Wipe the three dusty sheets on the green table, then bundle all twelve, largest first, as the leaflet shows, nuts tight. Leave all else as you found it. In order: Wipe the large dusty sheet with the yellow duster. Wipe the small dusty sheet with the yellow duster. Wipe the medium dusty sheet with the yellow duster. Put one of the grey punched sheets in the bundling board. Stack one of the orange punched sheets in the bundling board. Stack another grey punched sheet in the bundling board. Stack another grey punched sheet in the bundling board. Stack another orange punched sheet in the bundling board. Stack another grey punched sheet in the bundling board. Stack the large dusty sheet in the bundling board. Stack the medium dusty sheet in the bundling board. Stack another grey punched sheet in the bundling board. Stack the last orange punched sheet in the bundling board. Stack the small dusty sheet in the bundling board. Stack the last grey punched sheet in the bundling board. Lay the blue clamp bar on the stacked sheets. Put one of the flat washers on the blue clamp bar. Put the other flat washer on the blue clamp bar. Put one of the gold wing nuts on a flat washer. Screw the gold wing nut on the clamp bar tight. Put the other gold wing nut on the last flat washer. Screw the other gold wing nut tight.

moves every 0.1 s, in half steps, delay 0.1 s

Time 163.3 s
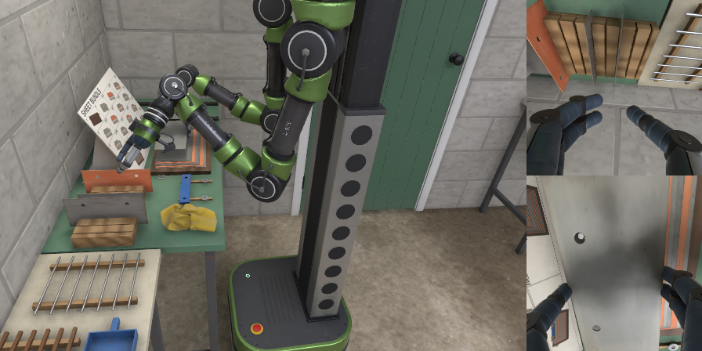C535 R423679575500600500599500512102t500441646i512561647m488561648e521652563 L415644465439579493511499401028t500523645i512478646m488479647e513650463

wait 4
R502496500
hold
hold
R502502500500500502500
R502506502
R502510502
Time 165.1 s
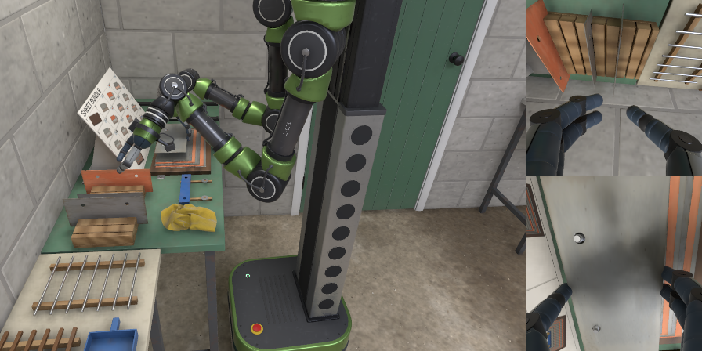C535 R423682576499600500599501512102t500441646i512561647m488561648e522652563 L415644465439579493511499401028t500523645i512478646m488479647e513650463

R502506500
R502514500
R502522498
R502522498
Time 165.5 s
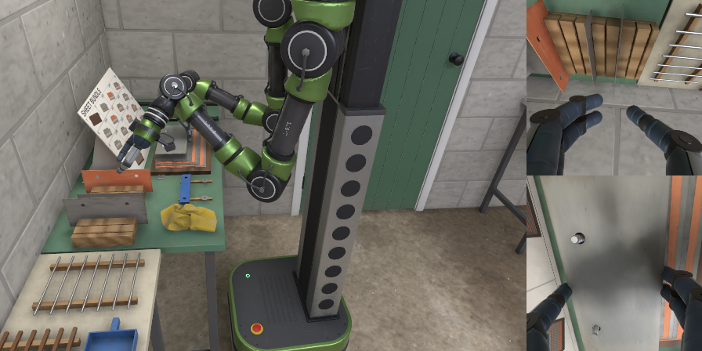C535 R423684576499600500599501512102t500441646i512561647m488561648e523652563 L415644465439579493511499401028t500523645i512478646m488479647e513650463

R502516498
R502506500500500502500
hold
hold
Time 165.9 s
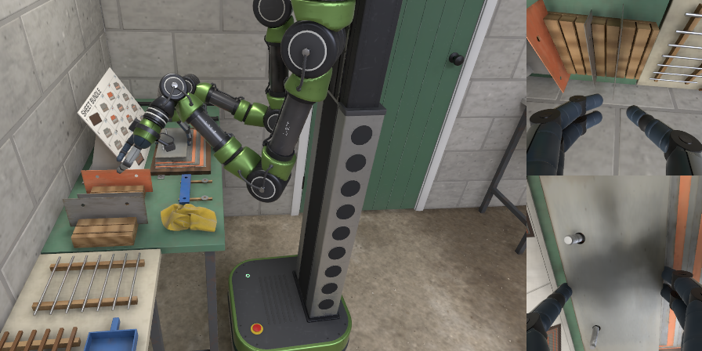C535 R423687576499600500599501512102t500441646i512561647m488561648e524652563 L415644465439579493511499401028t500523645i512478646m488479647e513650463

hold
R502498500t500520501i500484502m500484502
Rt500499500i500500501m500500501
Rt500499500i500501500m500501500
Rt500498500i500502500m500502500
Rt500496500i500504500m500504500
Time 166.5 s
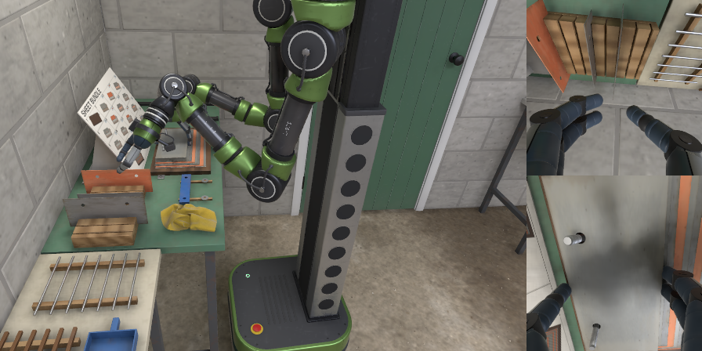C535 R423687576499600500599501512105t500440646i512562648m488562648e524652563 L415644465439579493511499401028t500523645i512478646m488479647e513650463

Rt500490500i500509500m500509500
Rt500488500i500509500m500509500
Rt500490500i500507499m500507499
hold
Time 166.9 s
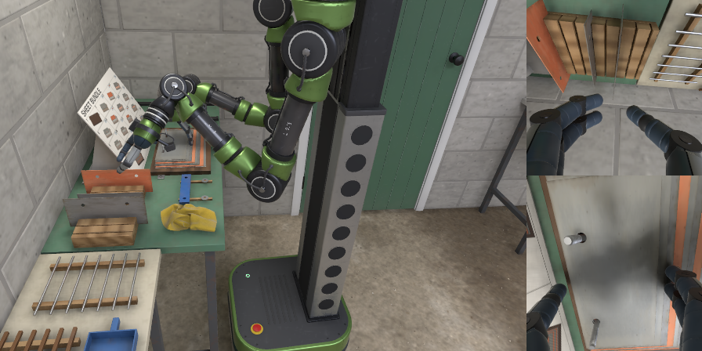C535 R423687576499600500599501512119t500433646i512569648m488569648e524652563 L415644465439579493511499401028t500523645i512478646m488479647e513650463

hold
R502488498
R502468498
R500444500
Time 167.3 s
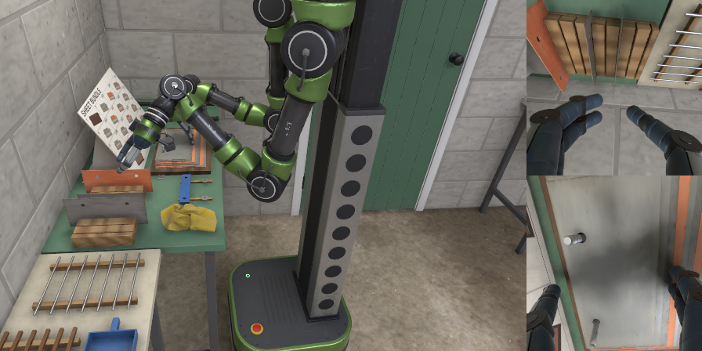C535 R423687576499600500599501512126t500425646i512574647m488573647e524652563 L415644465439579493511499401028t500523645i512478646m488479647e513650463

R500426500
R501418516498500500500
R499416542494498504500
R498424572491498507500
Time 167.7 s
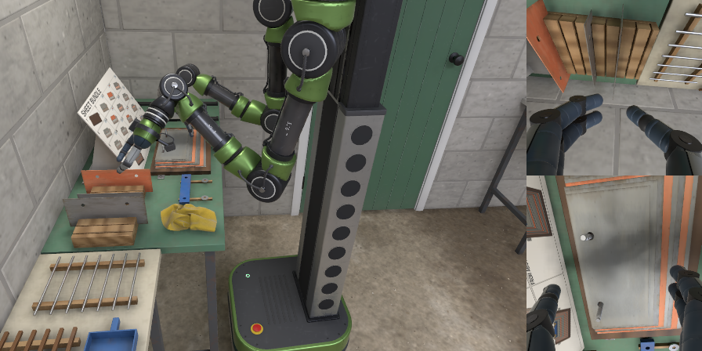C535 R423676576498600500599502512126t500425646i512574647m488573647e520652563 L415644465439579493511499401028t500523645i512478646m488479647e513650463

R496440599487496511500
R495450615485496511500
R494458621483496513500
R494458623485496513500 L494508499
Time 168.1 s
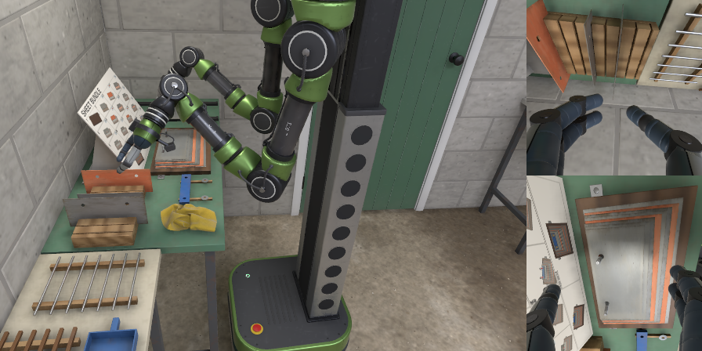C535 R422665591493599492599508513126t500425646i512574647m488573647e512652566 L415644465439579493511499401028t500523645i512478646m488479647e513650463

R494460623485496513500 L477526494
R494458623485498513500 L461548491
R494458621485498511500 L451568488
R495462611487498511500 L457578490
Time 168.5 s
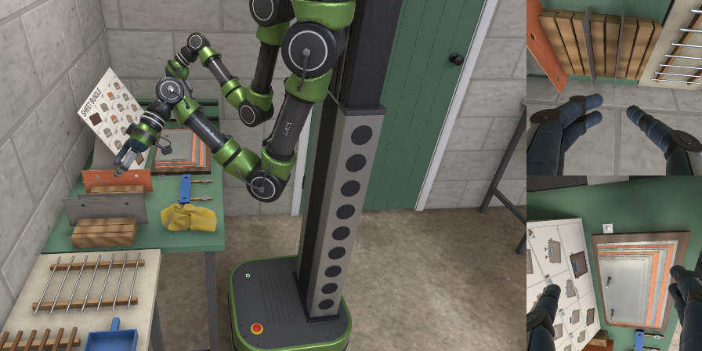C535 R420658612485597482597517514126t500425646i512574647m488573647e502651575 L412648465439579493511499401028t500523645i512478646m488479647e513650462

R498468595489496509500 L475576492
R499476566493498509500 L492558495
L502532498502500502500
R503492512498500502500
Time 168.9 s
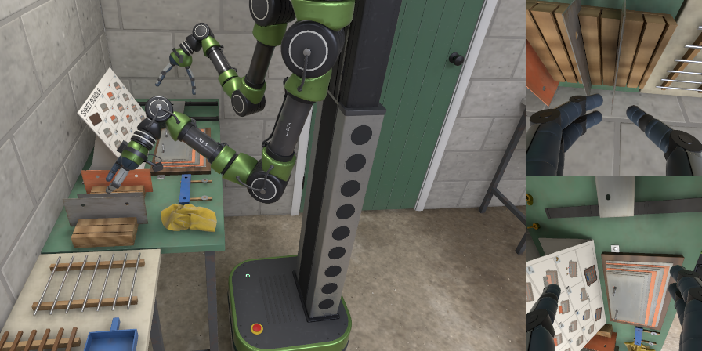C535 R419652629480595475596524514126t500425646i512574647m488573647e495647588 L406661463439579492511499401028t500523645i512478646m488479647e514650461

L502502498
hold
hold
hold
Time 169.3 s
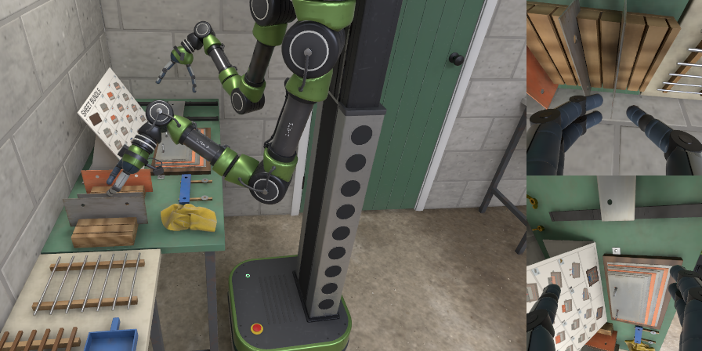C535 R419652631479594474596525514126t500425646i512574647m488573647e494647589 L406662463439579493511500401028t500523645i512478646m488479647e515651461

hold
L504498498
R502500496
hold
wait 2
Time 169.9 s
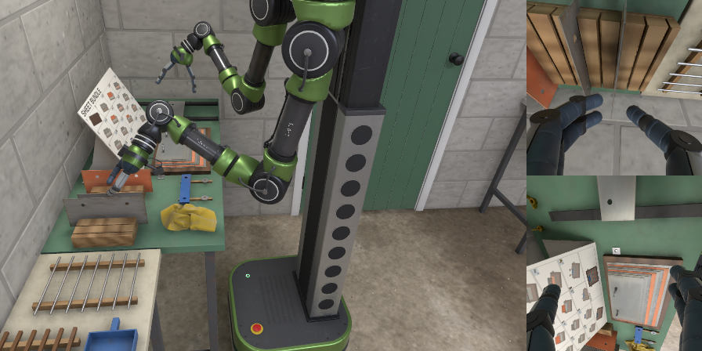C535 R419652630479594474596525514126t500425646i512574647m488573647e494647589 L406662463439579493511500401028t500523645i512478646m488479647e515651461

L494516497498500500500t500497500i500504500m500505500
L486532495t500496500
L480546496t500496500i500504500m500505500
L478550496498498500500t500496500i500504500m500503500
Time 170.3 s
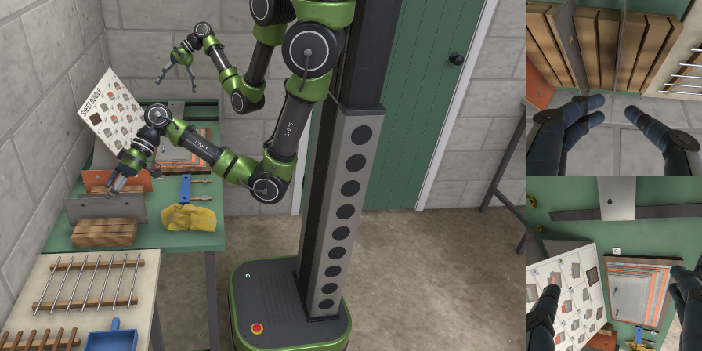C535 R419652630479594474596525514126t500425646i512574647m488573647e494647589 L404666463439579492511499401022t500521645i512481646m488482647e514651461

L478550496t500500501i500501500
L480544496496500500500t500494498i500505499m500506498
L488530497t500498500i500502500m500501500
Lt500494498i500504499m500505499
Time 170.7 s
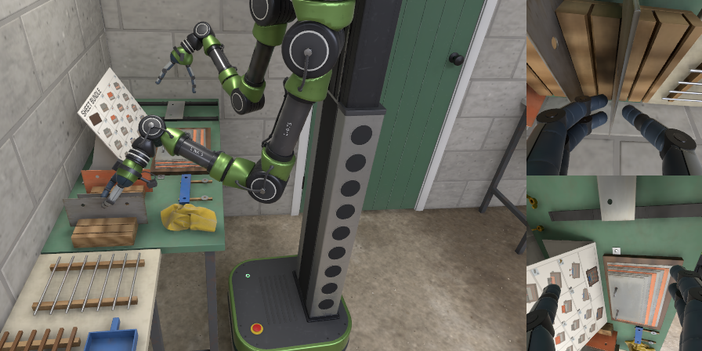C535 R419652630479594474596525514126t500425646i512574647m488573647e494647589 L400674463439579491512497401014t500517645i512485646m488486646e513650461

L500504498500500500500t500500501i500500501m500498501
L502500498t500501501
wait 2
Lt500495500i500506500m500505500
hold
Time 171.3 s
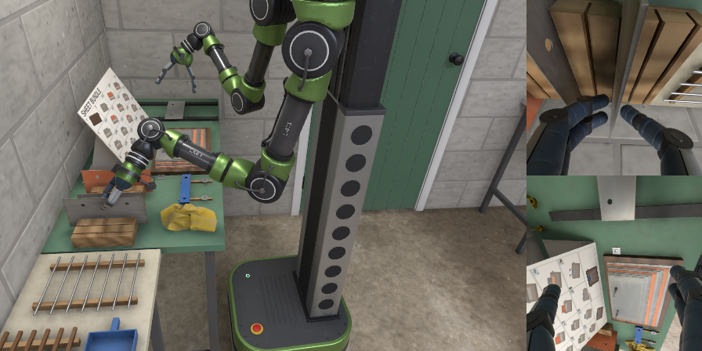C535 R419652630479594474596525514126t500425646i512574647m488573647e494647589 L399676462439579491511497401014t500516645i512485647m488485647e513650461

Lt500495500i500506500m500506500
Lt500495500i500506500m500506500
Lt500495500i500506500m500506500
Lt500495500
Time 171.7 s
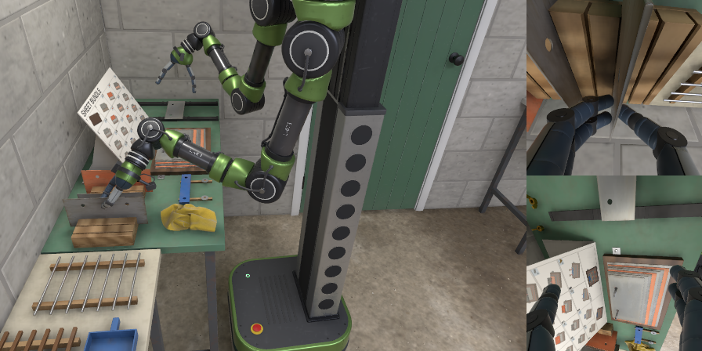C535 R419652630479594474596525514126t500425646i512574647m488573647e494647589 L399675462439579491511497401002t500510646i512492647m488491647e513650461

Lt500488494i500510495m500509495
L502498498t500477485i500519488m500518489
L502484498t500468477i500527483m500526484
L502458498t500470478i500526484m500525485
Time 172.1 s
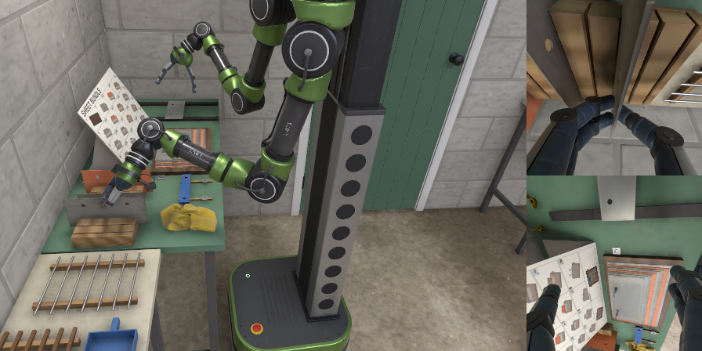C535 R419652630479594474596525514126t500425646i512574647m488573647e494647589 L399676462439579491511497401000t500507645i512494647m488494646e513650461

R504496498 L504430500t500470479
L510408501t500471480
L519400514500508500500i500526484
L529400540500520498500
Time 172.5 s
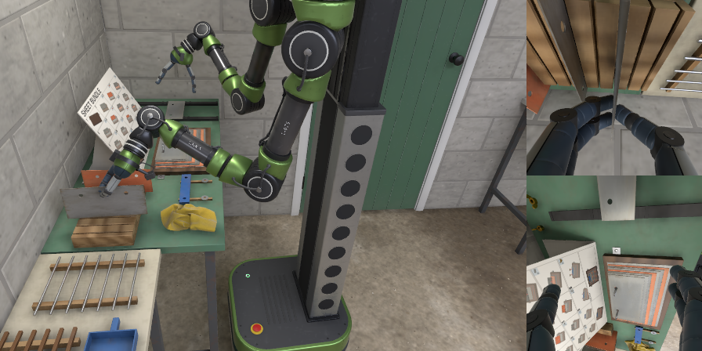C535 R419652630479594474596525514126t500425646i512574647m488573647e494647589 L400664463439579491511497401000t500506644i512494646m488494646e511650462

L537408563500534498500
L543418581500542498500
L545430589500546498500
L546440595500546498500
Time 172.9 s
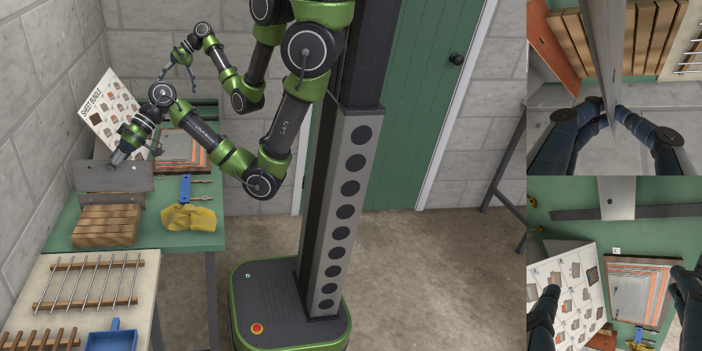C535 R419652630479594474596525514126t500425646i512574647m488573647e494647589 L406649474440580503492497400000t500506644i512494646m488494646e510650464

L544450599502546498500
L543458603502546500500
L541468605502548500500
L539476609502548500500
